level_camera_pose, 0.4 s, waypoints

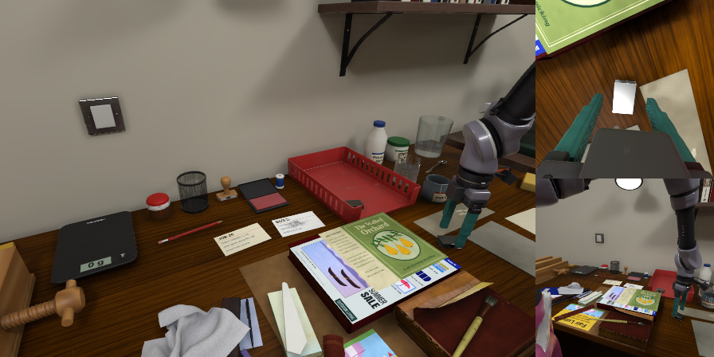R 449 462 574, -2 100 0, 2 0 100, 60. Camera 1258, 0 48 88, 100 0 0
R612616394498600500502500600060

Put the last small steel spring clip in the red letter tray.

R612621393498600500501500600041
